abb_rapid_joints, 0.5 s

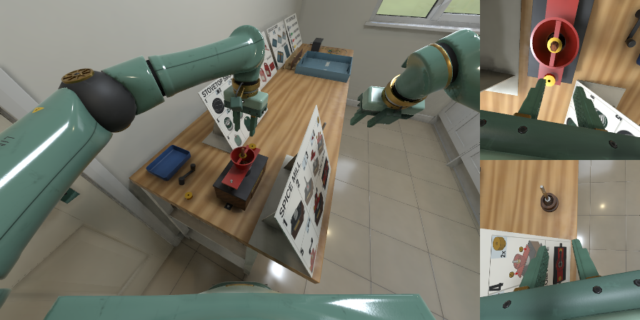R joints 89 66 -72 112 -146 106 23, 520 -362 1125, 46 -12 -88, -24 -97 1, 36. L joints 98 1 -87 61 130 -116 -110, 532 -18 1089, 0 0 -100, 49 87 0, 42. Torso joints 375. Base. Head 0 49. Camera 131 -1 1408, 65 0 -76, 0 -100 0
T_ROB_R: MoveAbsJ [88.5,66.2,-71.7,111.7,-146.0,105.8,23.5], vmax, fine, tool0;
T_ROB_R: g_MoveTo 36.0;
T_ROB_L: MoveAbsJ [98.4,1.1,-86.5,61.2,130.1,-116.0,-110.1], vmax, fine, tool0;
T_ROB_L: g_MoveTo 41.9;
Set_torso [374.9];
Set_base [0.0,0.0,0.0];
Set_head [-0.3,49.4];

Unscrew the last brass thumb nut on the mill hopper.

T_ROB_R: MoveAbsJ [88.5,66.2,-71.6,111.7,-145.9,105.7,23.5], vmax, fine, tool0;
T_ROB_L: MoveAbsJ [91.7,-6.8,-82.2,49.1,119.6,-114.1,-136.3], vmax, fine, tool0;
Set_base [0.1,0.0,0.0];
Set_head [-0.1,49.3];
